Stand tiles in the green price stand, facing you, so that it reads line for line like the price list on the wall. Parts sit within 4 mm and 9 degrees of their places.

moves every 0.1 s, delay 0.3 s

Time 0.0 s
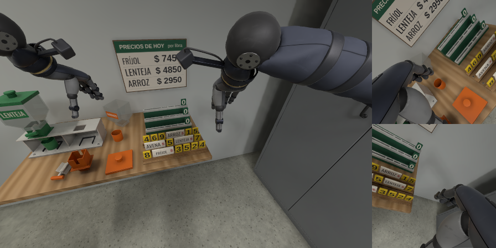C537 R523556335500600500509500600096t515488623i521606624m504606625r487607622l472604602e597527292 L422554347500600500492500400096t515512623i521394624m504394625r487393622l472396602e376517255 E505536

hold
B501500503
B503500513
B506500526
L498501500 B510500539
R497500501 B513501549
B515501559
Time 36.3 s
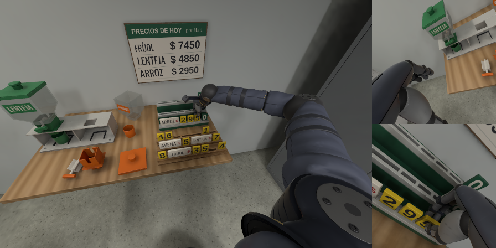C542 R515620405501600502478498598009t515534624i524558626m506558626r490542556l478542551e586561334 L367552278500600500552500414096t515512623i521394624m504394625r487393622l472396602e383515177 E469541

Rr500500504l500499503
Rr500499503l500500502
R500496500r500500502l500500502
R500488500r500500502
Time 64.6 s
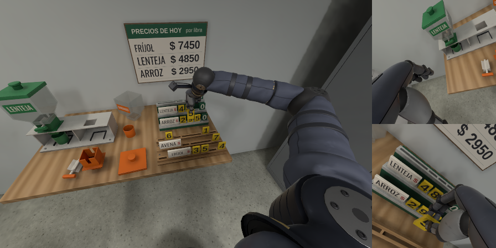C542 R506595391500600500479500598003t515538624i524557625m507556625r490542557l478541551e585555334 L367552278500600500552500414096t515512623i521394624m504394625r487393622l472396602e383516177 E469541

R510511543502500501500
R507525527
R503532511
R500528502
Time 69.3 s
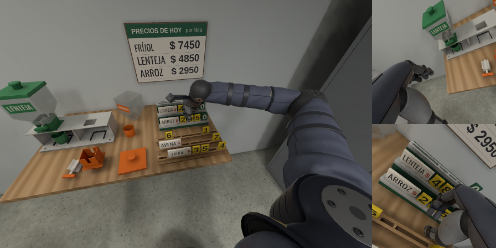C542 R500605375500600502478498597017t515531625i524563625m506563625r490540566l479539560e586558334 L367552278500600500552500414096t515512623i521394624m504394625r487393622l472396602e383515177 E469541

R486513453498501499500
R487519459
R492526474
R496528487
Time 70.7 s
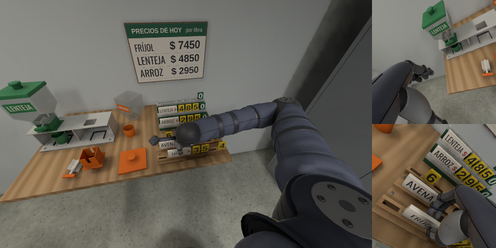C542 R492622346500600500480500598017t515531625i524562625m506563625r490540566l479539560e576566338 L367552278500600500552500414096t515512623i521394624m504394625r487393622l472396602e383515177 E469541

Ri500493500m500494500
Rt500504499i499498499m500498499
Rt501511496i499497497m500497497r500500499l500500499
Rt502517493i498494496m500495496r500500497l501500497
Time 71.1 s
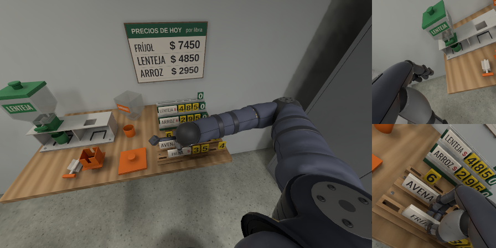C542 R492622346500600500480500598005t515536625i524556627m506557626r490540566l479539560e576566338 L367552278500600500552500414096t515512623i521394624m504394625r487393622l472396602e383515177 E469541

R500495500t502518493i498492497m499493496
R500486500t502516494r500500497l501501497
R499473502r500500497
R499461504l500500498
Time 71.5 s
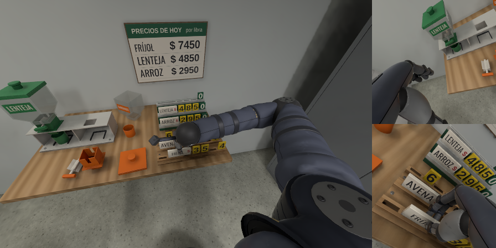C542 R492622346500600500480500598003t515538624i524557625m507557625r490540564l479539558e576566338 L367552278500600500552500414096t515512623i521394624m504394625r487393622l472396602e383515177 E469541

R496457514i499491497r500500497l500500498e500477502
R493462528e496480502
R489470540500500500500r500501497l500501498
R487478547
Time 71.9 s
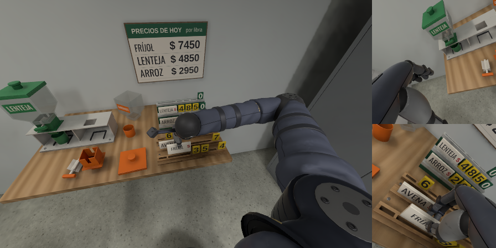C542 R492610347500600500479500598003t515539624i523557626m505556625r490540561l479540555e577559338 L367552278500600500552500414096t515512623i521394624m504394625r487393622l472396602e383515177 E469541

R486483550501500500500
R487485551r500501499l500501499
R486484551502500501500
R486484550
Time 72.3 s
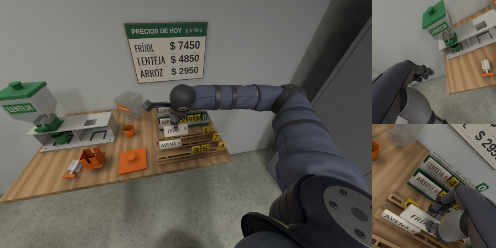C542 R487598365500600500480500598003t515538624i524556626m506557625r490541558l478541552e572555340 L367552278500600500552500414096t515512623i521394624m504394625r487393622l472396602e383516177 E469541

R486485550t501515495r500501499l500501499
R487485551
R487484551
R486484551502500500500
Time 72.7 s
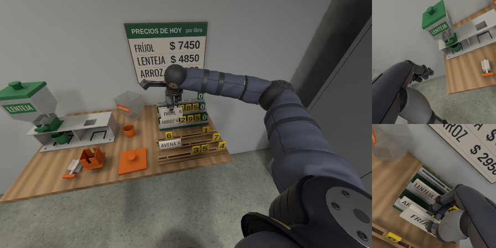C542 R481592386500600501480499598003t515538624i524556626m506557625r490542557l478541552e563553342 L367552278500600500552500414096t515512623i521394624m504394625r487393622l472396602e383516177 E469541

R486489550
R486495549
R489507539
R493520524
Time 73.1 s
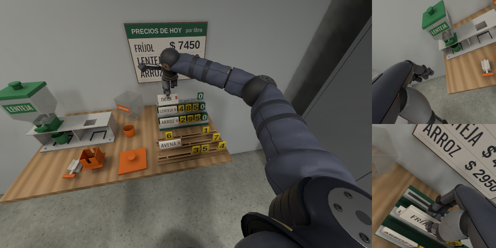C542 R475585408500600501479499598003t515538624i524556626m506557625r490542556l478542551e547550344 L367552278500600500552500414096t515512623i521394624m504394625r487393622l472396602e383516177 E469541

R498526511
R500522504
R501513501
hold
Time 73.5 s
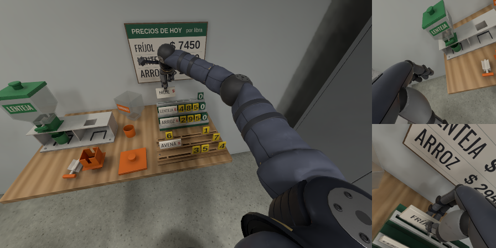C542 R471590422500600501479499598003t515538624i524556626m506557625r490542556l478542551e536553343 L367552278500600500552500414096t515512623i521394624m504394625r487393622l472396602e383516177 E469541

R500501499
hold
hold
R500501500501501501500
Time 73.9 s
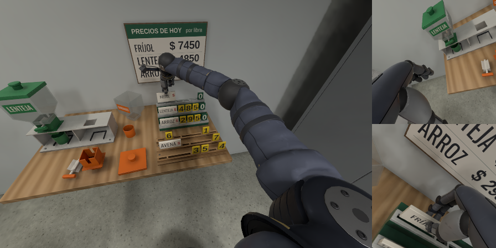C542 R471594422500600502479498598003t515538624i524556626m506557625r490542556l478542551e536554343 L367552278500600500552500414096t515512623i521394624m504394625r487393622l472396602e383516177 E469541

R500502500500502501500t503516494i498491496m500493497
R500503500500502500500
R500504499500501500500
R500505499
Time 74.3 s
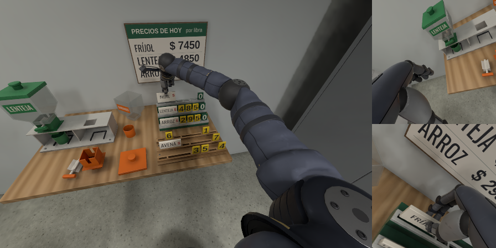C542 R471595422499600503480497598003t515538624i524556626m506557625r490542556l478542551e537555344 L367552278500600500552500414096t515512623i521394624m504394625r487393622l472396602e383516177 E469541

R501505500
R500505500
R500506500
R500506500
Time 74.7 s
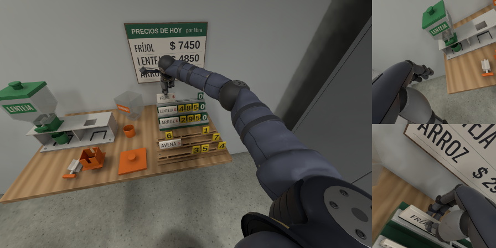C542 R471597422499600503482497598003t515538624i524556625m506557625r490542556l478542551e537556344 L367552278500600500552500414096t515512623i521394624m504394625r487393622l472396602e383516177 E469541

R499507499
R498506499
hold
hold
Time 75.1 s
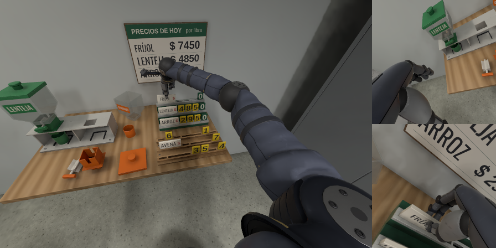C542 R471599422499600503482497598003t515538624i524556625m506557625r490542556l478542551e537557344 L367552278500600500552500414096t515512623i521394624m504394625r487393622l472396602e383516177 E469541

hold
hold
Rt501508498i499495499m500496499
Rt500499500i500499500m500499500
Rt500499500i500501500m500501500
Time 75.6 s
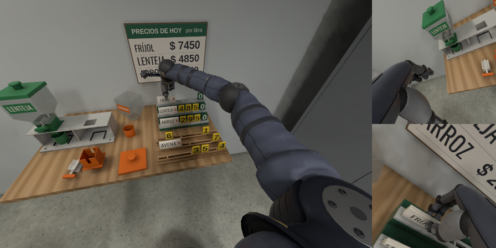C542 R471600422499600503482497598003t515538624i524556625m506557625r490542556l478542551e537557344 L367552278500600500552500414096t515512623i521394624m504394625r487393622l472396602e383516177 E469541

Rt500498500i500503500m500503500
Rt500497500i500504500m500504500
Rt500495500i500505500m500505500r500499502l500499501
Ri499504500m500503500r500497503l501498505
